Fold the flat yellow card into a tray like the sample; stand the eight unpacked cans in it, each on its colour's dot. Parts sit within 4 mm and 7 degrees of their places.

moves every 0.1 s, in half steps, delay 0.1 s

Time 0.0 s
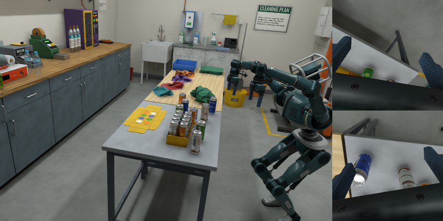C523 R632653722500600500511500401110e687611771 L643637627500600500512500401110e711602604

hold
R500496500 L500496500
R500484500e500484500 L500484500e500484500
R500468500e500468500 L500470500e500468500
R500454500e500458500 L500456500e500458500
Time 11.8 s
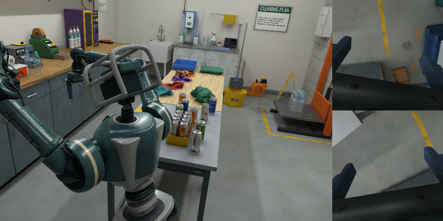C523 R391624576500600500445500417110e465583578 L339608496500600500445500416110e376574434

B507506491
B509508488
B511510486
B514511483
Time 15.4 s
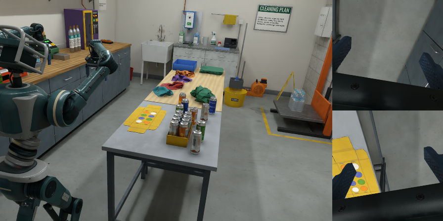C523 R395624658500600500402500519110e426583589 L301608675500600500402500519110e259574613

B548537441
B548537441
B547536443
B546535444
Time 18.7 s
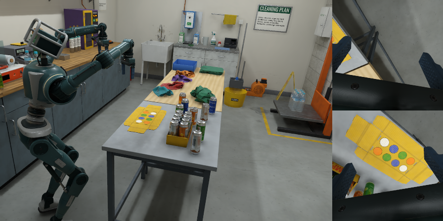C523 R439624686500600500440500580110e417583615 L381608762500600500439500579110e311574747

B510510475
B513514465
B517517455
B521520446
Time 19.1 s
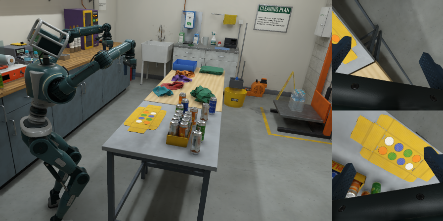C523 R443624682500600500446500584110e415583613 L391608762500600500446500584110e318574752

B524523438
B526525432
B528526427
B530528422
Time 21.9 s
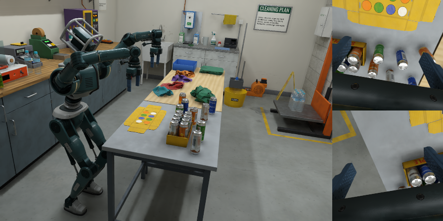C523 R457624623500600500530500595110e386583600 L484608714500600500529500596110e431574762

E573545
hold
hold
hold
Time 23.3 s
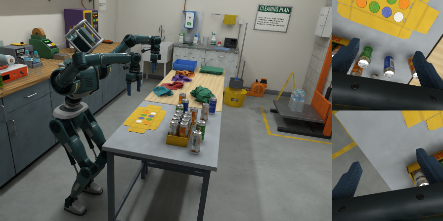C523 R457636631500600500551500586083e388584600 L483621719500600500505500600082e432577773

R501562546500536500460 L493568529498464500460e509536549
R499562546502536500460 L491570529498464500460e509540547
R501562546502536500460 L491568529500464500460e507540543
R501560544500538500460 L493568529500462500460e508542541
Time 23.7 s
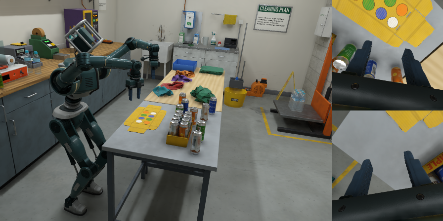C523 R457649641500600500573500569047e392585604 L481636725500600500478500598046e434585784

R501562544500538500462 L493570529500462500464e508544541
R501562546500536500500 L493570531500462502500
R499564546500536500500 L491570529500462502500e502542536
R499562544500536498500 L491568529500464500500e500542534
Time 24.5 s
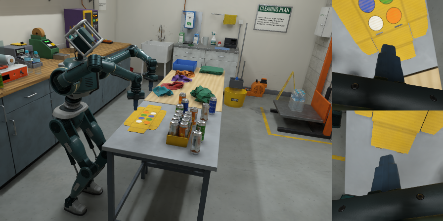C523 R457676660500600499598500521000e404590616 L478666738500600500431500572000e436602799

R501560546500536500500 L491568529500464500500e495544526
R501562544500538500500e530534535 L491570529500464500500e493544525
R501562544500538498500e529542529 L493570529500462500500e491536523
R500558542500534498500 L493568527500462500500e492538521
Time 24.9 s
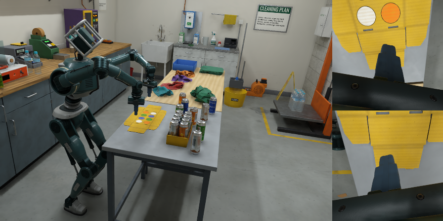C523 R457689669499600500600501494000e410596624 L476681744500600500414500551000e434611805

R499536526500522500500 L491570529500462500500e492540519
R501512510 L493566529500466500500
L496540518500480500500
L497514506500492500500
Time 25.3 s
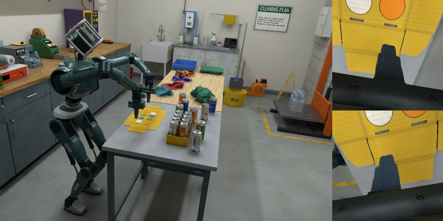C523 R457697675500600500597500477000e414601629 L474695750500600500403500526000e433619809

hold
R500500500
R500504500 L502502500
R502526502 L504522500
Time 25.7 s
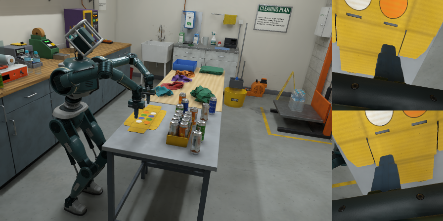C523 R457697675500600500597500478000e414601629 L474697751500600500402500522000e432620809

R504548502e515548494 L506546501
R504556502e515552494 L506554501
R502552502e511546493 L504550500
R500544502e509542493 L502544500e504526498
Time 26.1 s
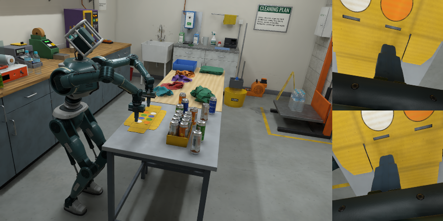C523 R458705676500600500597500478000e416609628 L475705751500600500403500522000e434622807

R500538500e507540493 L500540502
R500524500e504520500 L500524502
R500500500 L502504498500500500510
L502504500500500500505
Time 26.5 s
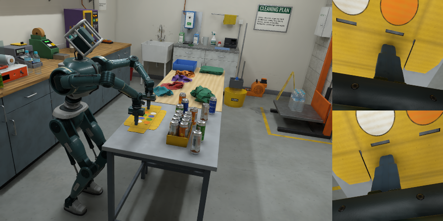C523 R458710676500600500597500478000e418614627 L475710751500600500403500522000e435625807

hold
L500500500500500500500
hold
R500502500 L500502498
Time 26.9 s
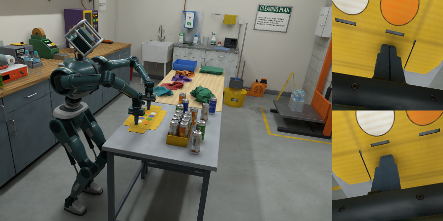C523 R458710676500600500597500478000e417614627 L475710751500600500403500522000e435625807

R500510500 L500510500
R500516500 L498516500
R500518500 L498518500
hold
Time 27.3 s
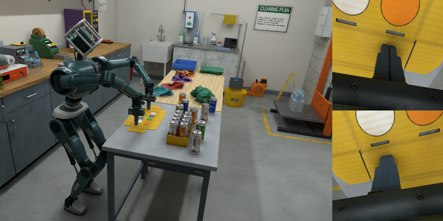C523 R458710676500600500597500478000e418614627 L476710751501600501403501522000e435625806

hold
R501520486500498502500 L493520489500496504500
R505522472500494502500 L486522476500492504500
R509522451500488502500 L474522457498488504500
R513524435500486502500e491522457 L466522442498486504500
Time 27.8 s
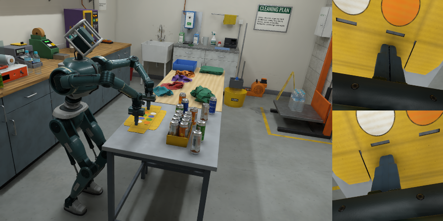C523 R458710675500600500598500479000e417615626 L475710750501600501402500520000e436625806

R514524427500484502500e487530448 L465522436500486502500
R514524427498484502500e487530452 L465522436498484502500
R513524433498484502500e486522460 L466522442498484504500
R513524431498486502500e486516464 L464522440498486504500
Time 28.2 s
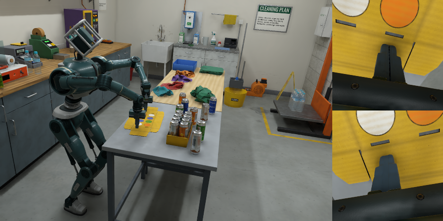C523 R461710663500600501600500490000e415618616 L469710739501600501400501509000e441625800

R511524437500488502500e489516471 L468522444498488504500
R509522449500492502500 L473520455498490504500
R506510464498496502500 L483508470
R502494482500498500500 L496492483
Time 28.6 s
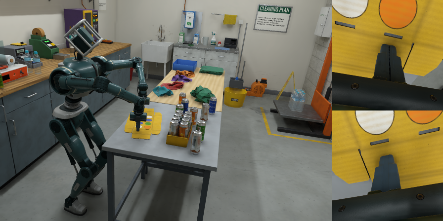C523 R463710652500600501600500500000e412619610 L464710729501600501400501500000e445625794

R501468506507498495500 L520466484
R505444533514498485500 L546444479
R505454551520496480500 L572458467500500500500
R506480557524496478500 L589484459
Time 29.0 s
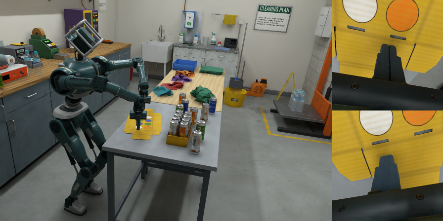C523 R464704653504600505600496501000e410615607 L468704725499600500400499500000e446623791

R506494561525496476500 L597500454e530504429
R505496565525496476500 L599502454e529508421
R504494579527496477500e502502502 L600502452500500498500
R505496587526496479500e510504515 L594502448
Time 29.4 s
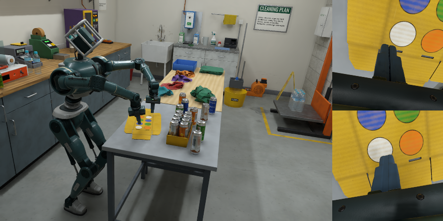C523 R465701666520595523598479502000e408615604 L487702716499600500400499499000e452623777

R502498597520496482500 L583502436
R500498595513498489500 L569502421
R500500560507498495500 L542502406
R502500520 L518502403
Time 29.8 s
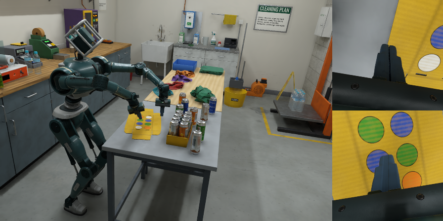C523 R465700685531588537594467500000e411615610 L505702703499600500400499499000e455629755

L505502436
L501502474
hold
hold
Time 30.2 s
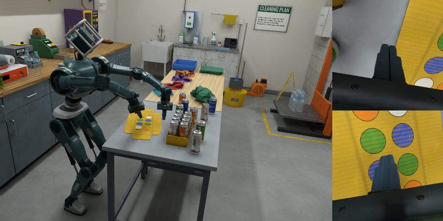C523 R465700688531587538594466500000e412615612 L507702689499600500400499500000e454632739

R498524500 L500526502500500498500
R498546502500502500500 L502550504498498498500
R498546502 L502550504
R500532500 L500530502
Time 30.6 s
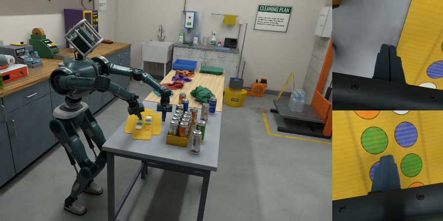C523 R465705688531587538594466500000e413618612 L507707690500600500400500499000e454635739

R500524500e505508509 L498516500
R498522500 L500512500
R500518500 L500514500
hold
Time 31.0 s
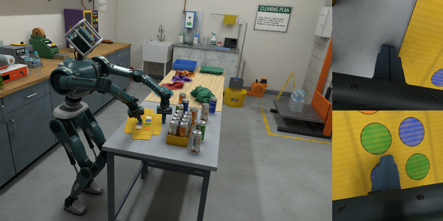C523 R465709688532587538594465499000e414620614 L507710690501600499400501499000e453637739

hold
R500520500498500502500 L494508499
R500522500 L488504499
L482504500
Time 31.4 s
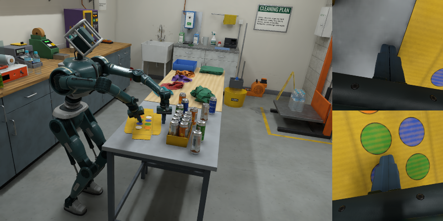C523 R465709688533587537594465500000e414620614 L507710690501600500400501499000e453637739

L482502500
L488502501
L488502499
L490494499
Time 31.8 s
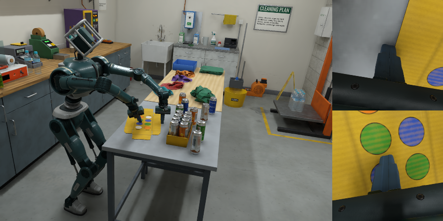C523 R465709688532587537594465500000e414620614 L505710690502600499400502498000e454635742

L488484499
L486476499
L482476498
L480472498
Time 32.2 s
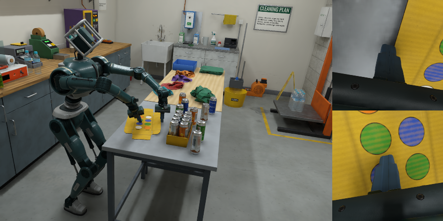C523 R465709688532587537594465500000e414620614 L504707690502600499400502498000e455633744

L476472497
L472472497497502508500
L468476497495502512500
L462482498488500517500
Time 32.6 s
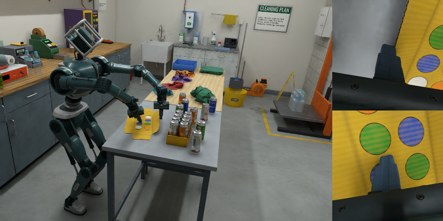C523 R465709688532587537594465500000e414620614 L501701690501600498400501498000e455629748

L458488500480500522500
L452498501475500528500
L449508503475498529500
L449512505475496529500
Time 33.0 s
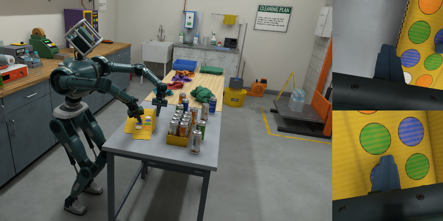C523 R465709688532587537594465500000e414620614 L494697690488598483401488498000e455629756

L455512505475496529500
L457516506475496528500
L459522506480494522500
L461528504488496515500
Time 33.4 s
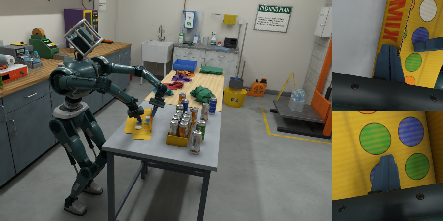C523 R465709688532587537594465500000e414620614 L485699690473589465405470499000e454635766

L469530505e496510516
L479536504
R500516500 L487540505
R486488501498500504500 L491538505
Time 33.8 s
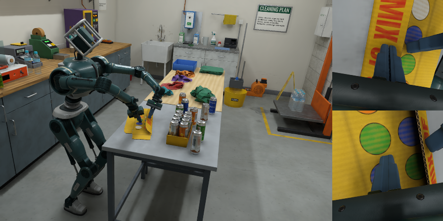C523 R465709688533587537594465500000e414620614 L480702690470587460406467498000e453637770

R470458501495500508500
R451458503487502513500
R443476504480504518500
R439498506475504524500
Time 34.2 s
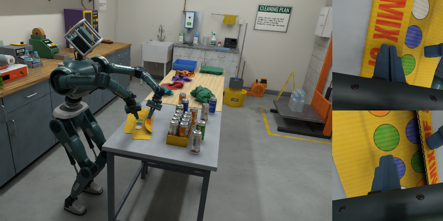C523 R457703688527591531596471501000e413614614 L479703690469586460406466499001e453638771

R441502504475504524500
R439500504475504524500e508476541
R439500504475504524500e508480541
R441500504475504524500e509486545 L498528504
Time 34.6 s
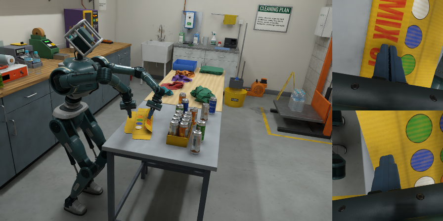C523 R443702689512598513599487501000e414608621 L479703690469586460406465499001e453638771

R445502504478504522500
R466502502486502515500
hold
R500500498500500502500
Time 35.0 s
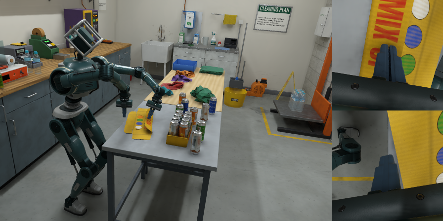C523 R434702689500600500600500500000e416606629 L479704690468586460406465499001e453638770

R502502500
hold
hold
hold
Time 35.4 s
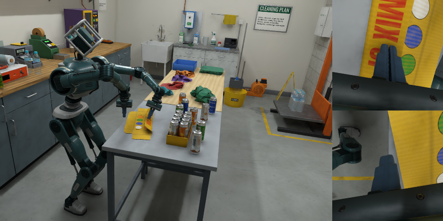C523 R434702689500600500600500500000e416606629 L479704690468586460406465499001e453638770

hold
hold
hold
hold
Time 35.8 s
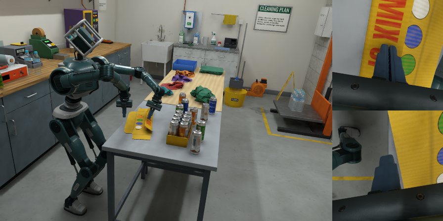C523 R434702689500600500600500500000e416606629 L479704690468586461406465499001e453639770

hold
R502528496
R501554494500498500500
R500554496
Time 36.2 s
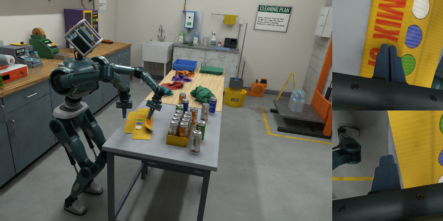C523 R434706689500600500600500500000e416607629 L479704690468586461406465499001e453639770

R502532500
R506516501
R512508499
R520508500
